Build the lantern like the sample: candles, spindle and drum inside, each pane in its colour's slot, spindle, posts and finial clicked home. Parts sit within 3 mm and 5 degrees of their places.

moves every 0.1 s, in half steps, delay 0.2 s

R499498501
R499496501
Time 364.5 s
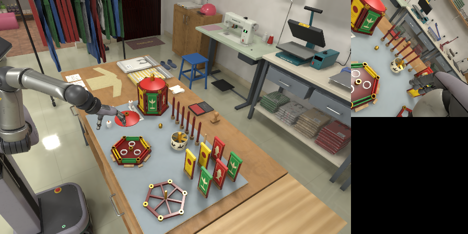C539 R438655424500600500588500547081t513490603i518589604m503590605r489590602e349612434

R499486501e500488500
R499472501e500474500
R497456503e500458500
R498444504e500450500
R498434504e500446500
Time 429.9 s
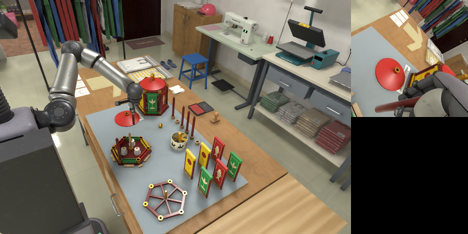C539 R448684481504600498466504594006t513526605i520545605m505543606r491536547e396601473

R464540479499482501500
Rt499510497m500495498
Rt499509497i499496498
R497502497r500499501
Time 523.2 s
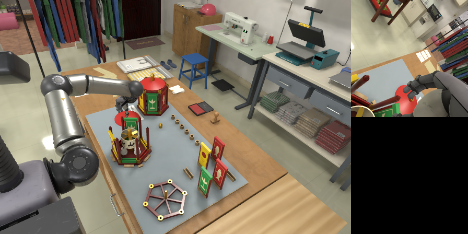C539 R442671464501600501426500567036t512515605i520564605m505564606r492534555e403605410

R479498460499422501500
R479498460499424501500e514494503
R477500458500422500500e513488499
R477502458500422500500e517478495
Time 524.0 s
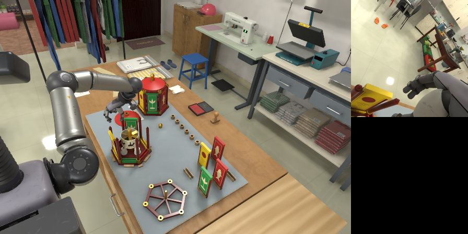C539 R435672451500600500401500486036t512515605i520564605m505564606r492534555e408602410

R484552471499446499500
R489556480499464499500
R495542488
R499524493500492500500
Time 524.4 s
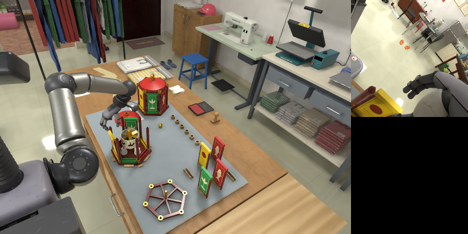C539 R432679446500600500412500452036t512515605i520564605m505564606r492534555e407603411

hold
hold
hold
R497510497
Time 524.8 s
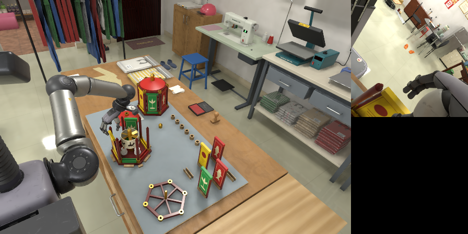C539 R432683445500600500415500447036t512515605i520564605m505564606r492534555e406606412

R497524497
R497534497
R497534497t500506500i500496500m500495500
R500524500i500495500m500494500
R504514502t500506500i500495500
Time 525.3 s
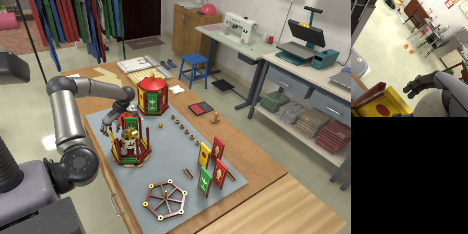C539 R432686445500600500415500447036t512515605i520564605m505564606r492534555e406608413

Rt500506500i500495500m500494500
Rt500505500i500495500m500494500
Rt500505500i500495500m500494500
Rt500505500i500495500m500494500
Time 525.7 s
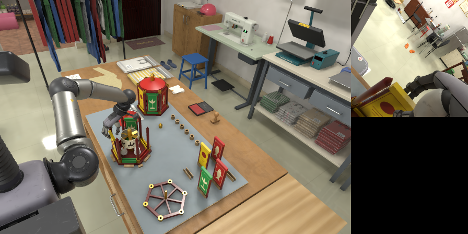C539 R432690445500600500415500447024t512521605i520558605m505558606r492534555e407610414

Rt500505500i500495500m500494500
Rt500505500i500495500m500494500
Rt500502500i500494500m500498500
Rt500501499i500494500m500499499
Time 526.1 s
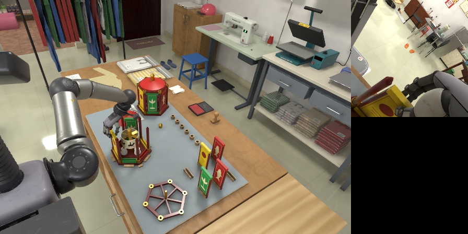C539 R432690445500600500415500447012t512527605i520552605m505550606r492534555e407610414

Rt500504499i500499500m500497499
Rt501510498i499498499m500495498
Rt501514496i499497498m500493498r500500498
Rt501512496m500494497
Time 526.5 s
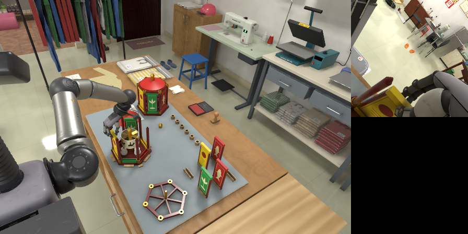C539 R432690445500600500415500447010t512526605i521548606m505549606r492534555e407610414

Rt500503499i500498500m500498499r500500499
Rt500497500i500500501m499501499r500500501
Rt500496500i500502500m499502500
Rt500495500i500503500m500504500
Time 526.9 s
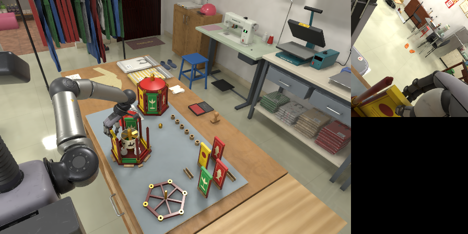C539 R432690445500600500415500447008t513528605i521549606m506549606r492534553e407610414

Rt500495500i500505499m500505500
Rt500490500i500513500m500512500r500500501
Ri499513499m500512499
Ri499509500
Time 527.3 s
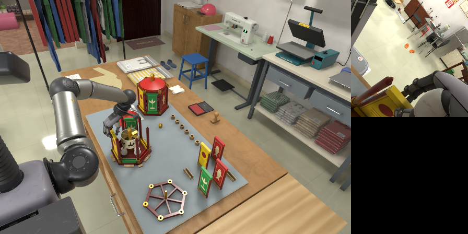C539 R432690445500600500415500447017t512523605i521552606m506552606r492534555e407610414

hold
Rm500501500
hold
hold
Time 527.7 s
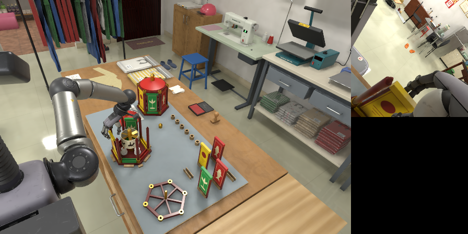C539 R432690445500600500415500447036t512515605i520564606m506564605r492534556e407610414

hold
Rt500506499i500495499m500496500
Ri500494499m500495500
Rt500506500i500494500m500495500
Rt500504500i500496500m500495500
Rt500503500i500496500m500495500
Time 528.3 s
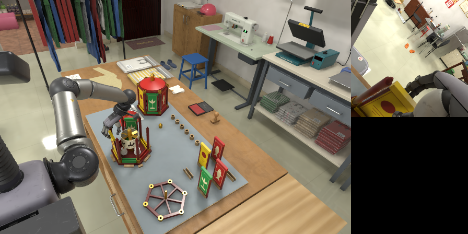C539 R432690445500600500415500447028t512519604i520559605m506560605r492534556e407610414

Rt500504500i500495500m500495500
Rt500504500m500495500
Rt500504500i500496500m500495500
Rt500504500i500495500m500495500
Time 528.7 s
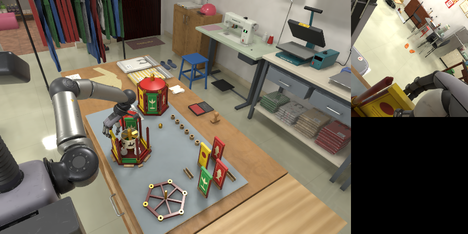C539 R432690445500600500415500447019t512523604i520554605m506555605r492534556e407610414

Rt500504500i500495500m500495500
Rt500504500i500495500m500495500
Rt500499500i500494500m500499500
Rt500505499i500498499m500498499
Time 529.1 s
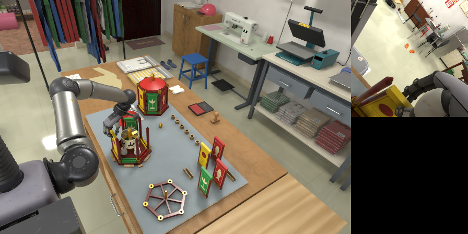C539 R432690445500600500415500447010t513527605i520549606m506549606r492534556e407610414

Rt501510497i499497498m499497498r500500498
Rt501510497
Rt500502499i500499500m500499499r500500499
Rt500497501i500500501m501501501r500500501
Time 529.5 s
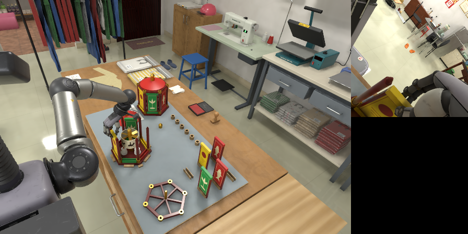C539 R432690445500600500415500447009t513527605i520548605m505548605r492534555e407610414

Rt500495501i500501501m501502501
Rt500495500i500503500m500504500
Rt500495500i500504500m500505500
Rt500489499i500514499m500512499
Rt500492500m500512500
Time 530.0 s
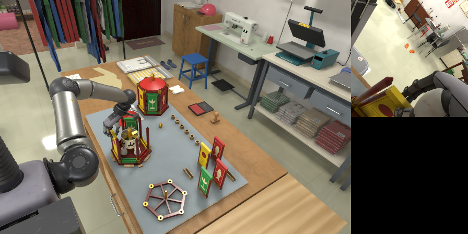C539 R432690445500600500415500447014t512523605i520550606m506550606r492534555e407610414

hold
Rt500499500
hold
hold
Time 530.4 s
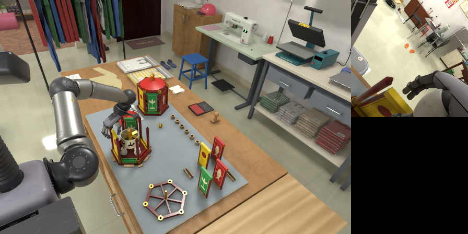C539 R432690445500600500415500447035t512515605i520562605m506563605r492534555e407610414

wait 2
Rt500507500i500495500m500494500
hold
Rt500507500i500495500
Rt500506500i500495500m500494500
Rt500505500i500495500m500494500
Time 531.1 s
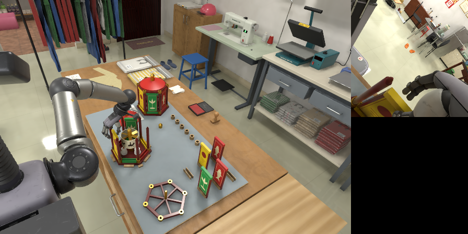C539 R432690445500600500415500447027t512520605i520560605m506559606r492534555e407610414

Rt500505500i500495500m500494500
Rt500505500i500495500m500494500
Rt500505500i500495500m500494500
Rt500505500i500495500m500494500
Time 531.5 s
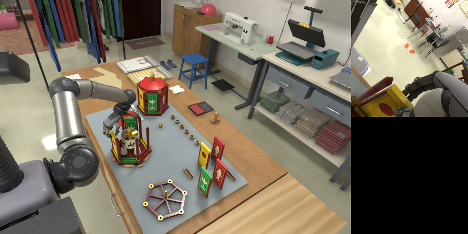C539 R432690445500600500415500447015t513526605i520554605m506553606r492534555e407610414

Rt500501499i500495500m500499499
Ri500495500
Rt500506498i500499499m499496498
Rt501512497i499498498m499494498r500500499
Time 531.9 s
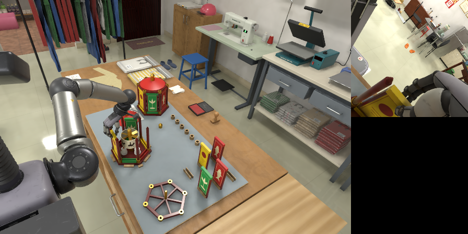C539 R432690445500600500415500447010t512527605i520549606m506549606r492534555e407610414

Rt501516496i499496498m499492498r500500497
Rt501507499i499497500m500497499r500500499
Rt500498500i500499501m500500499r500500501
Rt500496500i500501500m500502499
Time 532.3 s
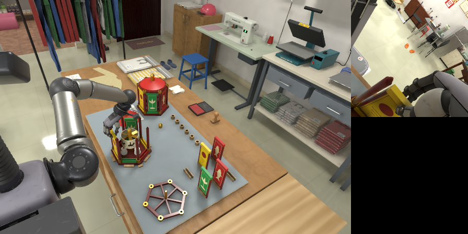C539 R432690445500600500415500447008t512529605i520550605m505549606r492534553e407610414

Rt500495500i500502500m500503500
Rt500495500i500504500m500505500
Rt500492500i500510500m500508500
Rt500490500i500513500m500512500
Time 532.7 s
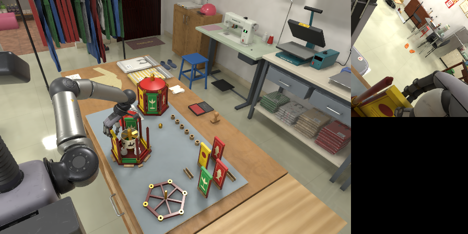C539 R432690445500600500415500447014t512525605i520551606m505551605r492534555e407610414

Rt500493499i500510499
hold
hold
hold
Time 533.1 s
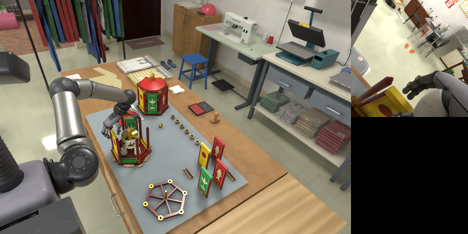C539 R432690445500600500415500447035t512516605i520563605m505563605r492534555e407610414

hold
hold
hold
R500480497
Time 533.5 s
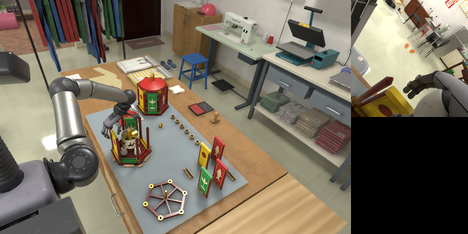C539 R432690445500600500415500447036t512515604i520563605m505564605r492534555e407610414

R501460499500502500500t500504500i500496500m500495499
R514434498500510500500i500499500m500498499
R530418497500522500500t501508499i500497500m500496499r500500499
R558420495500542500500t501500500i500500501m500500501r500500501
